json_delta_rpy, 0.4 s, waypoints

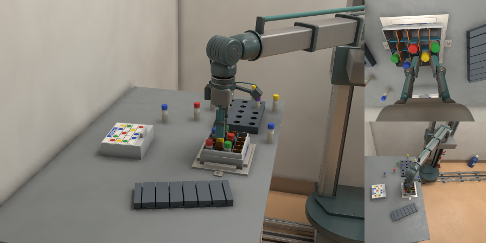R 749 -531 100, 0 0 -100, 100 -3 0, 27. Base. Camera 1861 -372 635, -88 -22 -41, -24 97 0

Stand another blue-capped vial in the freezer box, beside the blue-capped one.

{"arm": {"position": {"x": -38.6, "y": 33.6, "z": 18.0}, "rotation": {"roll": 0.0, "pitch": 0.0, "yaw": -22.7}, "grip": 0.38}, "base": {"forward": 0.0, "left": -0.2, "turn_left": 0.0}}
